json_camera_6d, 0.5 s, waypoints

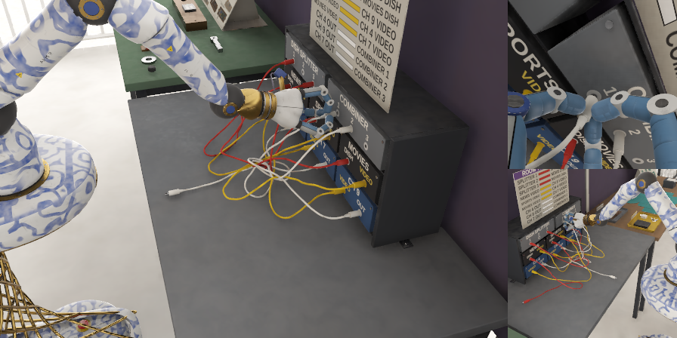R 175 -127 1136, 92 6 38, 38 9 -92, 10, tips 0 -16 132, 7 4 127, -13 8 132. Base. Camera 1628, -1 -80 -60
{"arm": {"position": [0.175, -0.127, 1.136], "rotation": [0.090, -0.994, -0.062, 0.375, 0.092, -0.922], "gripper": 0.010, "thumb": [0.000, -0.016, 0.132], "index": [0.007, 0.004, 0.127], "middle": [-0.013, 0.008, 0.132]}, "base": [0.000, 0.000, 0.000]}

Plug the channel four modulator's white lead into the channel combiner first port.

{"arm": {"position": [0.164, -0.120, 1.137], "rotation": [0.089, -0.994, -0.061, 0.376, 0.091, -0.922], "gripper": 0.013, "thumb": [0.000, -0.016, 0.132], "index": [0.012, 0.007, 0.131], "middle": [-0.013, 0.007, 0.132]}, "base": [0.000, 0.000, 0.000]}
